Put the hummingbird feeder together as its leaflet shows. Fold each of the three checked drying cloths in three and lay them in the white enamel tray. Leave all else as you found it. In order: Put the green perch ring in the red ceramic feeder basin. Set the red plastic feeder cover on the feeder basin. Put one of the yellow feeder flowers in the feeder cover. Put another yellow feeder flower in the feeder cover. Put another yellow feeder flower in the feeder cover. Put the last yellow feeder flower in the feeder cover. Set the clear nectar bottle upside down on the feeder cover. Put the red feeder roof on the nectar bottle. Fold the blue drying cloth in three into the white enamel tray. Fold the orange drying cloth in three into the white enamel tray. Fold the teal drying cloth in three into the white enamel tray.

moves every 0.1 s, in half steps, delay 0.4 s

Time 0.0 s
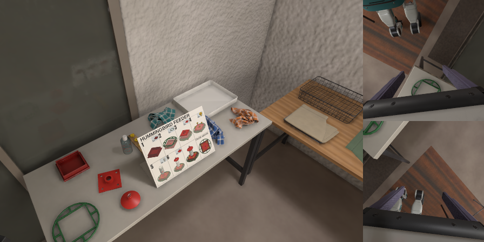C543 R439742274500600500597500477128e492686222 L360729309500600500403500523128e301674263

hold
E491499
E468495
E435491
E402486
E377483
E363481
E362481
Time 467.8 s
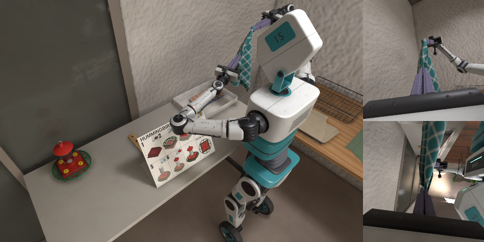C543 R602629574416521450552500414002e694675580 L586662558554476581583500445003e500691449

hold
hold
hold
hold
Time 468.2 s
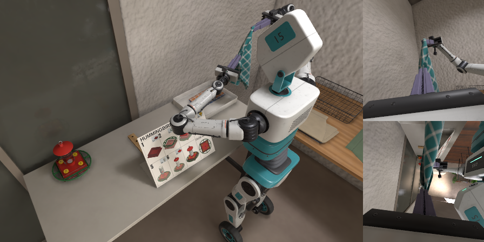C543 R602629574416521450552500414002e694675580 L586662558554476581583500445003e500691449

hold
hold
hold
hold
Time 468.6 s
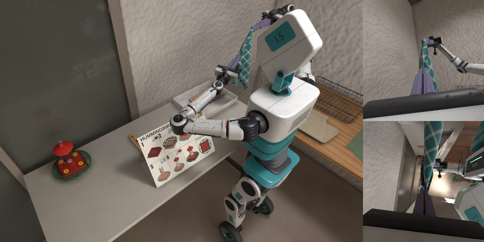C543 R602629574416521450552500414002e694675580 L586662558554476581583500445003e500691449

hold
hold
hold
hold
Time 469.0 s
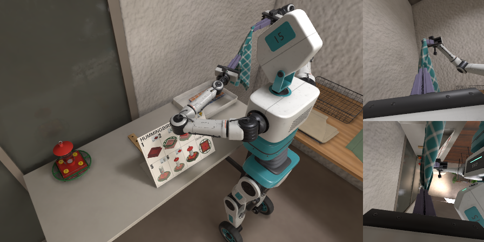C543 R602629574416521450552500414002e694675580 L586662558554476581583500445003e500691449

hold
hold
hold
hold
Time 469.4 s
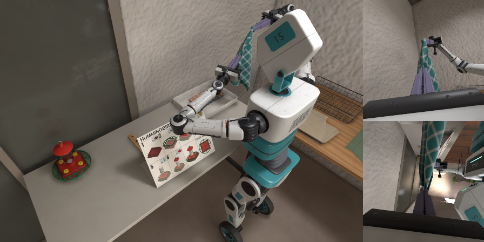C543 R602629574416521450552500414002e694675580 L586662558554476581583500445003e500691449

hold
hold
hold
hold
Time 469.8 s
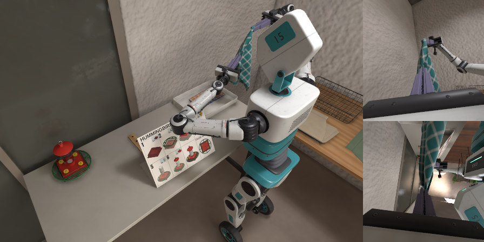C543 R602629574416521450552500414002e694675580 L586662558554476581583500445003e500691449

hold
hold
hold
hold
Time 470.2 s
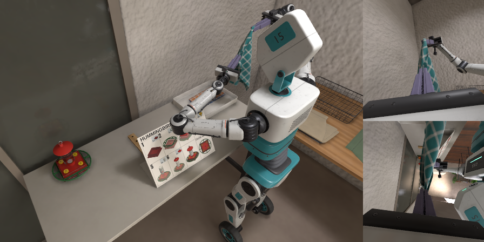C543 R602629574416521450552500414002e694675580 L586662558554476581583500445003e500691449

hold
hold
hold
hold
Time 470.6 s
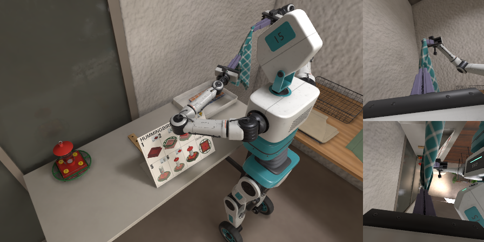C543 R602629574416521450552500414002e694675580 L586662558554476581583500445003e500691449

hold
hold
hold
hold
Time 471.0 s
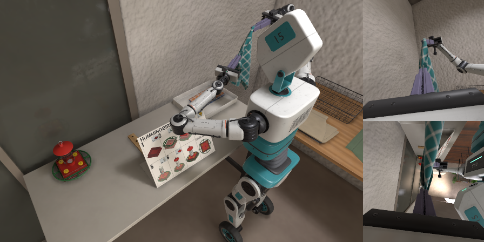C543 R602629574416521450552500414002e694675580 L586662558554476581583500445003e500691449

hold
hold
hold
hold
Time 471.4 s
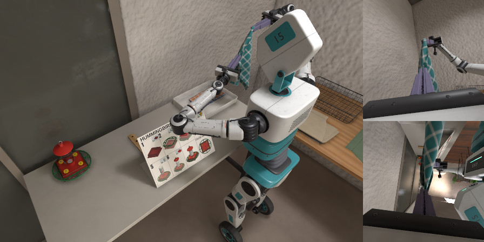C543 R602629574416521450552500414002e694675580 L586662558554476581583500445003e500691449

hold
hold
hold
hold
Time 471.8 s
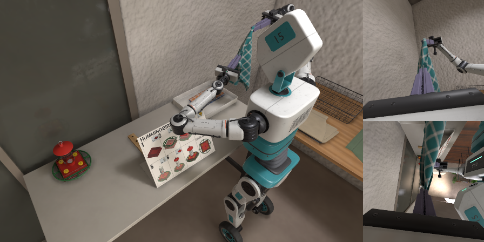C543 R602629574416521450552500414002e694675580 L586662558554476581583500445003e500691449

hold
hold
hold
hold
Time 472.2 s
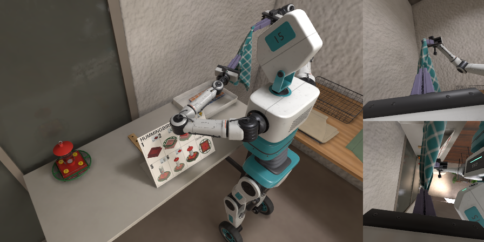C543 R602629574416521450552500414002e694675580 L586662558554476581583500445003e500691449

L495504496500500500537
L494508492
L490512487496500502500
L490516484493502505500
L489516482493504505500
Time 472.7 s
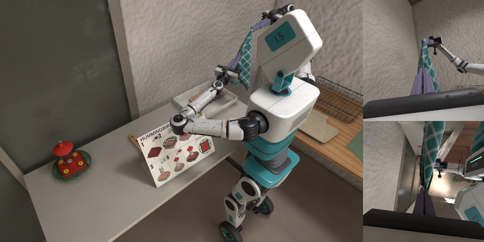C543 R602629574416521450552500414002e694675580 L586662558554476581583500445003e500691449

L489516482493504505500
L487518484493504505500
L489516482493504505500
L489516482493504505500
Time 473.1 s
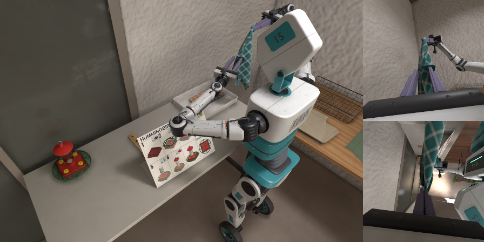C543 R602629574416521450552500414002e694675580 L584664556554478581583500445040e499691444

L490518484492504506500
L490518484492504506500
L489516482493504505500
L487518484493504505500
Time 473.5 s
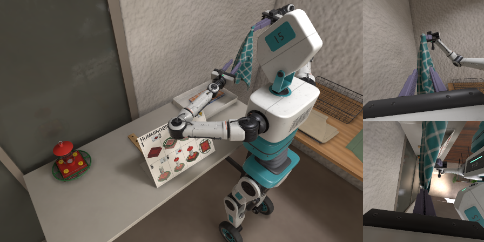C543 R602629574416521450552500414002e694675580 L581668552557484581582500442040e498688438

L487518484493504505500
L489518482493504505500
L489516482493504505500
L490512487493502505500
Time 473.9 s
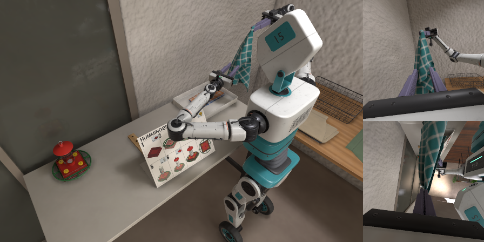C543 R602629574416521450552500414002e694675580 L579672548560491579580500440040e497684432

L494510492495502503500
L498506496
hold
hold
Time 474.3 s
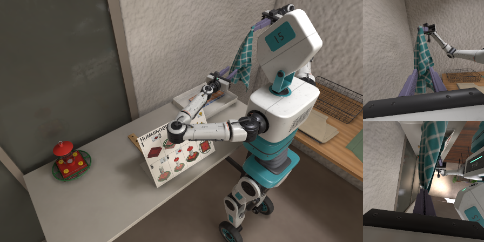C543 R602629574416521450552500414002e694675580 L576675545563497578578500437040e497682427

hold
hold
hold
hold
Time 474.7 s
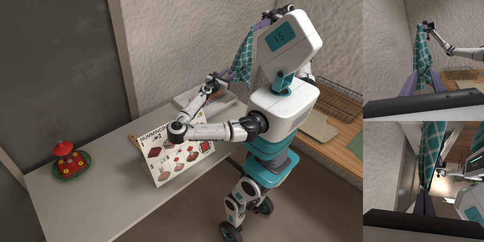C543 R602629574416521450552500414002e694675580 L575677544563500577577500437040e497680425

hold
hold
hold
hold
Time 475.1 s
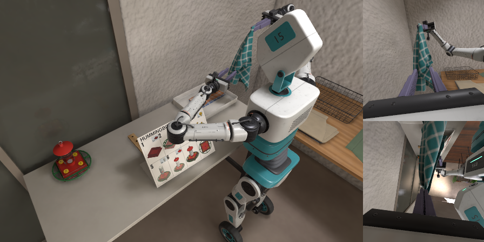C543 R602629574416521450552500414002e694675580 L575677544563500577577500437040e497680425

hold
hold
hold
hold
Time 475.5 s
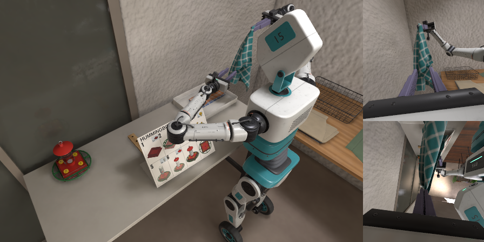C543 R602629574416521450552500414002e694675580 L575677544563500577577500437040e497680425

hold
hold
hold
hold
hold
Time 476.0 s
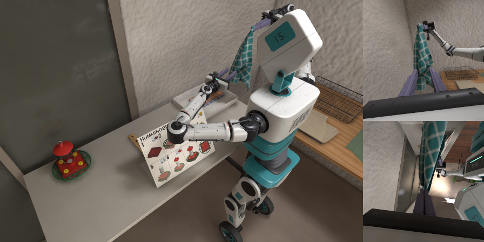C543 R602629574416521450552500414002e694675580 L575677544563500577577500437040e497680425

hold
hold
hold
hold
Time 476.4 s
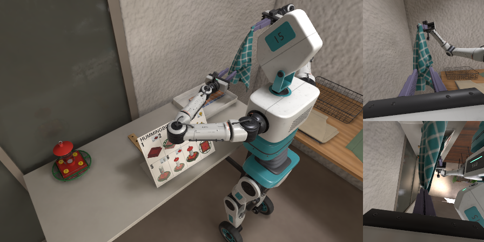C543 R602629574416521450552500414002e694675580 L575677544563500577577500437040e497680425

hold
hold
hold
hold
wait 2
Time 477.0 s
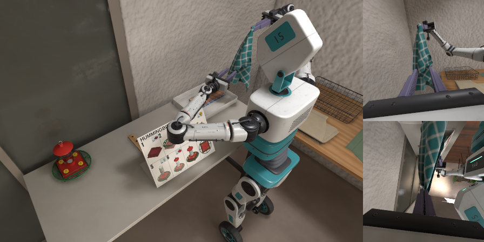C543 R602629574416521450552500414002e694675580 L575677544563500577577500437040e497680425

hold
hold
hold
hold
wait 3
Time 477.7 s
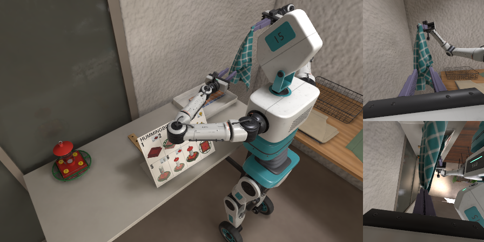C543 R602629574416521450552500414002e694675580 L575677544563500577577500437040e497680425

hold
hold
hold
L500500500500500500494
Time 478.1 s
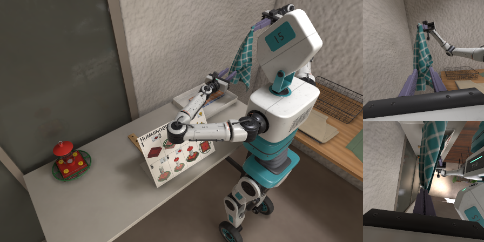C543 R602629574416521450552500414002e694675580 L575677544563500577577500437040e497680425

R496500502500504500500 L499500502500498500500
R492500504500506500500 L495502503499496502500
R488500508501510498500 L493502505499496502500
R485500511501514498500 L495500506500496500500
R484500513500516500500 L494502508500494500500
R484502513500516500500 L492502509499492502500
R482502511500516500500 L489502509497492500500
